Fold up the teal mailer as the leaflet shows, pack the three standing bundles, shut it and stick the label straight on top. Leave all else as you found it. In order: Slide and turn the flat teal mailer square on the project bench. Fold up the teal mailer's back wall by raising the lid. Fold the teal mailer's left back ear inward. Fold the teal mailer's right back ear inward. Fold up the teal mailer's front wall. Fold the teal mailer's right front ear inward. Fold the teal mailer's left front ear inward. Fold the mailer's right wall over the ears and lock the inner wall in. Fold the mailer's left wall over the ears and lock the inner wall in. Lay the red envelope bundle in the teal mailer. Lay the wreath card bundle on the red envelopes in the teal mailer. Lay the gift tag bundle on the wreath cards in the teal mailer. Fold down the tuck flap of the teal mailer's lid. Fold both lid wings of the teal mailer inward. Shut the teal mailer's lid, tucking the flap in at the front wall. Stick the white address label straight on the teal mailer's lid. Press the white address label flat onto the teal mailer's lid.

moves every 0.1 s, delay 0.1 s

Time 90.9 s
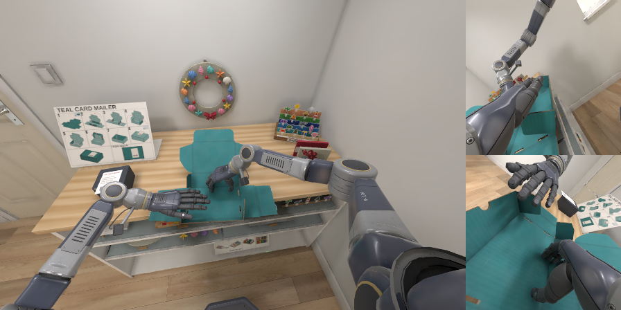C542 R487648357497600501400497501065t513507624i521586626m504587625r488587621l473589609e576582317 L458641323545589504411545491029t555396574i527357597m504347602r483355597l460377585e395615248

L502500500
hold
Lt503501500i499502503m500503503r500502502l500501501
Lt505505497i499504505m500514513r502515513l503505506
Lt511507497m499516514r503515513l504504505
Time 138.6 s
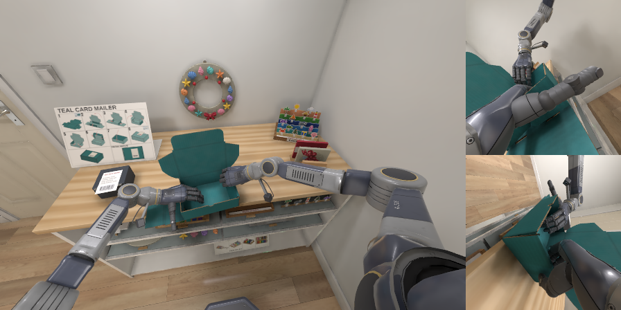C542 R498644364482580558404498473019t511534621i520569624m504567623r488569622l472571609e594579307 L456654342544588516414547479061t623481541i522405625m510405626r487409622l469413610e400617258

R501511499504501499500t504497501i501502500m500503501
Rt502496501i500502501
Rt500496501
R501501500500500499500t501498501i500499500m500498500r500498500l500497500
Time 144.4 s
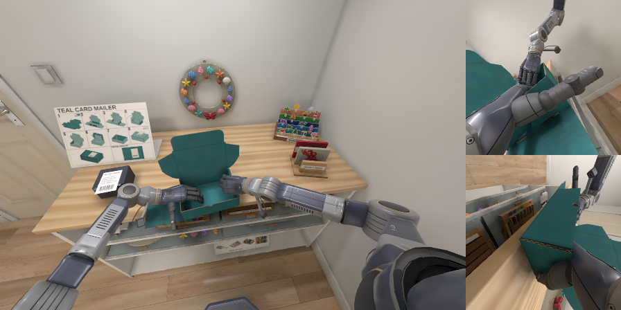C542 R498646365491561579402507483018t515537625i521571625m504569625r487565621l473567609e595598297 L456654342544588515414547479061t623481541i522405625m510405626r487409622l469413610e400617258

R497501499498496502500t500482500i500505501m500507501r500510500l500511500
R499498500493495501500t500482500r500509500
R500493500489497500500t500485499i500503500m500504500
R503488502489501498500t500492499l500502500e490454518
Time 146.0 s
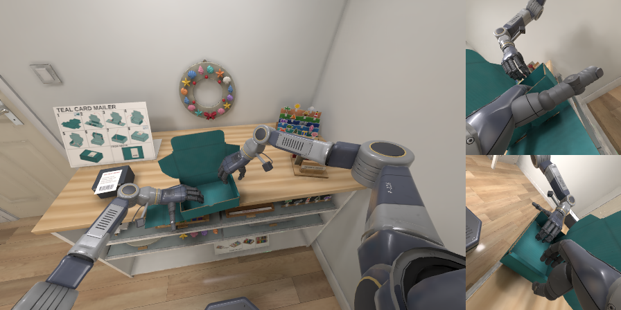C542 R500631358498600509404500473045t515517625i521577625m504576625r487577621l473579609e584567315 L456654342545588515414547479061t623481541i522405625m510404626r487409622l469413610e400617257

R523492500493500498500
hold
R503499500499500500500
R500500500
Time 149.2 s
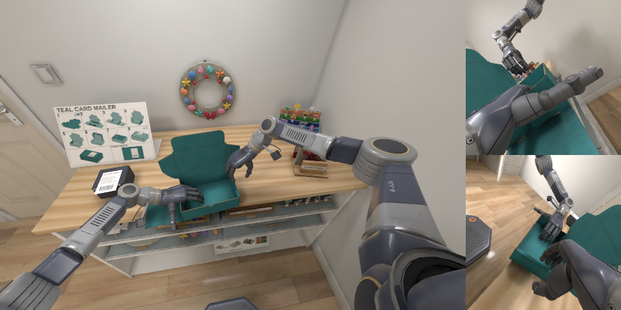C542 R507627358500600500404500472044t515517625i522576626m504577626r487577621l473579609e584564316 L456654342545588515414547479061t623481541i522405625m510404626r487409622l469413610e393609259

Rt500492500i499508500m500508500r500508500l500508500 L498488498498499502500
Rt500489500i499511500m500511500r500511500l500511500 L496468496497497502500e485485495
L494453496498496500500e481480494
R498498498 L492451492499496499500e483481491
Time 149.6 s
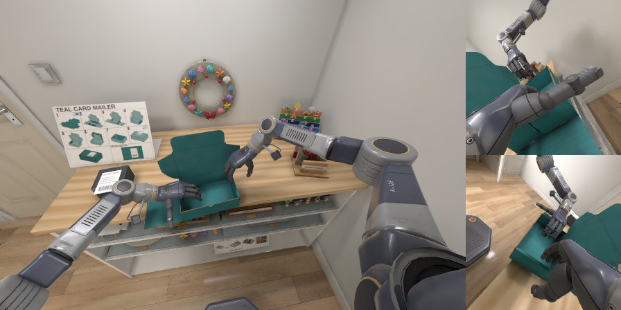C542 R507627358500600500404500472061t515509625i521585626m504585626r487585622l473588609e584564315 L455645340543589514415546475057t623481541i522406625m509412627r487409622l469413610e390606256

R483500496500504501500 L486458482499493500500e482484477
R467502494500508502500 L479467472498488501500e481487460
R459503492500509502500 L472478465498484502500e484490447
R460504493500509502500 L469486461498483503500e490491440
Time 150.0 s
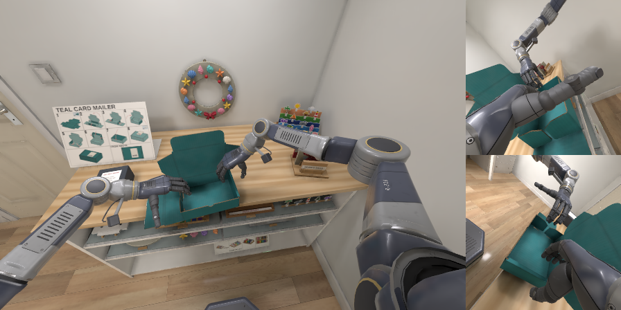C542 R495628356498600499402498481066t515506625i521587626m504588626r487588621l473590609e580564317 L445628330539590520420544459057t623481541i522406625m509412627r487409622l469413610e380598238

R468513494500507502500 L469495458498485503500e498493438
R479523496500505502500 L471503457498488503500e506496439
R490530498 L475514458499493502500e514503446
R498531500 L478523460499497501500
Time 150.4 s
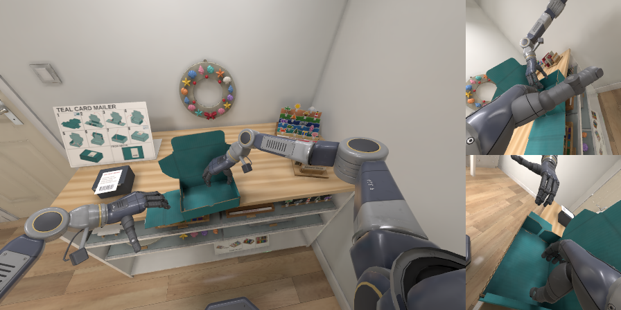C542 R484637355496600499401496489066t515506625i521587626m504588626r487588621l473590609e574569319 L432629312531592525427540444057t623481541i522406625m509412627r487409622l469413610e383597211

R501526500 L481527464e520507462
R501520499 L483527467e500474472
R501516498 L483527466e480439483
R501512499 L480530463e478432493
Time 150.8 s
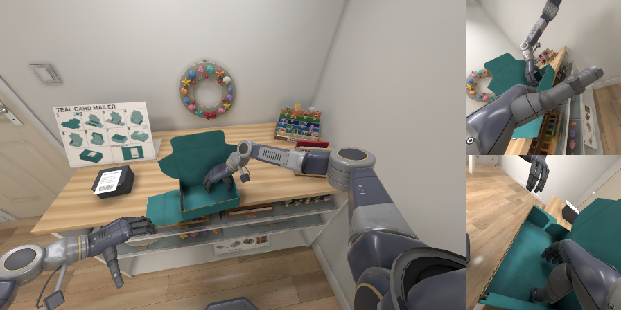C542 R484646355496600499401496489066t515506625i521587626m504588626r487588621l473590609e573575319 L425639298531592524428540443057t623481541i522406625m509412627r487409622l469413610e387594199

R501510500 L483523472e488457499
R501510500 L493510488e495484502
R502511499500500500500 L500502498
Rt499503500
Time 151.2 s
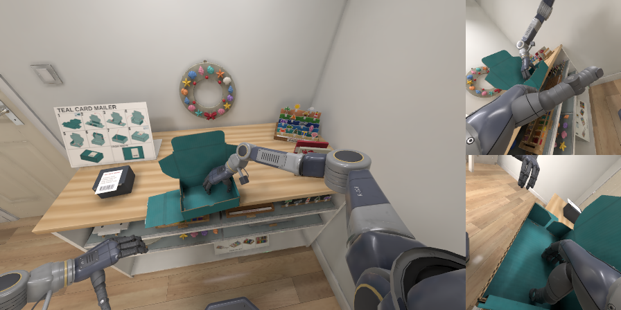C542 R484648356496600500401496489068t515504624i521587626m504588626r487588621l473590609e572576320 L420647290531592525428539443057t623481541i522406625m509412627r487409622l469413610e381575198

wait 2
R503510499t499504501
hold
L501499501
Rt498504501 L502499502
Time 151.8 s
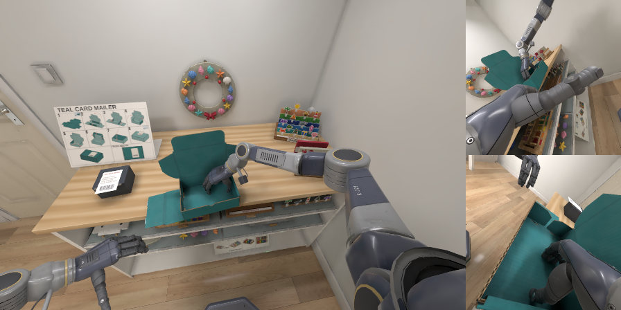C542 R484648356498600500401498489068t516505624i521587626m504588626r487588621l473590609e571576320 L420647290531592524428539443057t623481541i522406625m509412627r487409622l469413610e381575198

Rt498505501 L502500502
hold
hold
Rt498505500 Lt500497502i500495499m501496501r500494500l499496499
Lt490464517i504458479m497438479r496451480l494475486
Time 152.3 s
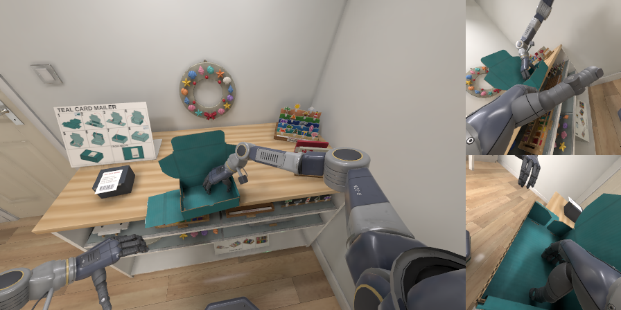C542 R484648356498600500401498489067t516505625i521587626m504588626r487588621l473590609e571575320 L420647290531592524428539443057t623481541i522406625m509412627r487409622l469413610e381575199

Rt497506500 Lt468437527i505452473m499438478l491465476
Lt438425529i504463475m496453477
Lm496487489r498489491l496487487
Lt463474506m497496495r499495495l499497496
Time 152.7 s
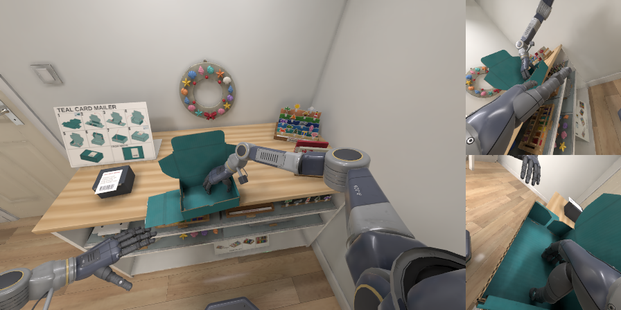C542 R484648356498600500401498489067t516505624i521587626m504588626r487588621l473590609e571575320 L420647290531592524428539443053t597424568i526360601m508351607r484362604l461380589e381575198

Li500499498m498499498r499496496
Rt497506500 Lt491496501i500499499m499500500r500497497
Lm500501500
Lm500497495
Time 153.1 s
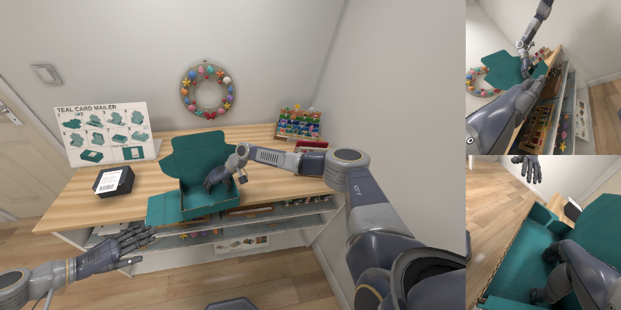C542 R484648356498600500401498489067t516506624i521587626m504588626r487588621l473590609e571575320 L420647290531592524428539443029t560398574i527357597m504350607r482356598l460377585e381575198

L501509502t498499499
L501523504501500499500t501500499
Rt497506501m500499500 L502526504t500500499e502520506
L501514502
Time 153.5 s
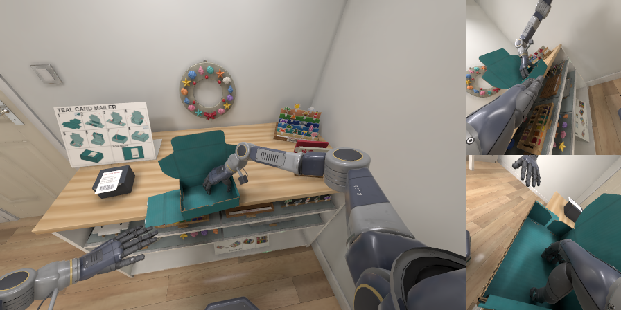C542 R484648356498600500401498489067t515506624i521587626m504588626r487588621l473590609e571575320 L420652291531592525428540443028t555396575i527356597m504350606r483355597l460377585e381580199

Rt496507501
Rt496507500
R501500500500500500500 L501500500m500501500
Lm500497496
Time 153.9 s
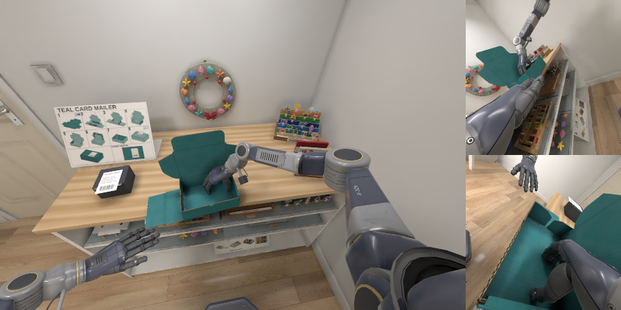C542 R484648356498600500401498489067t515506625i521587626m504587626r487588621l473590609e571575320 L420656291532591525428540444028t555396574i527356597m504350606r483355597l460377585e381582201

Rt500501500 Lm500496495
R502500499t503496500
Rt503495500
R502501499t503494500 L501502500
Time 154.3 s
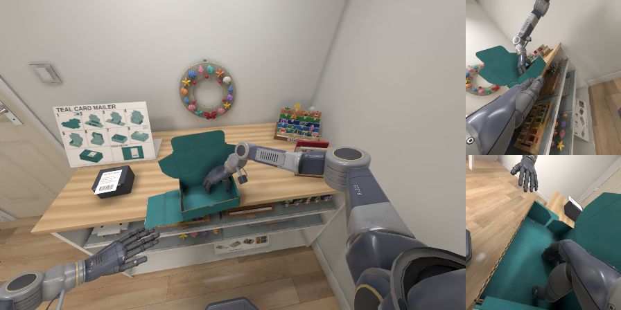C542 R484648356499600500401499490061t513511625i521587626m504587626r487588621l473590609e571575320 L420656291532592525428540444028t555396574i527356597m504350606r483355597l460377585e382582199

R502503499500500502500 L501514502
R503506498500500503500t502496500 L502526504501500499500m500501500
R503509497t502496500 L502531504m500497496e505525510
R504511497499499502500 L502529506501500499500e504522512
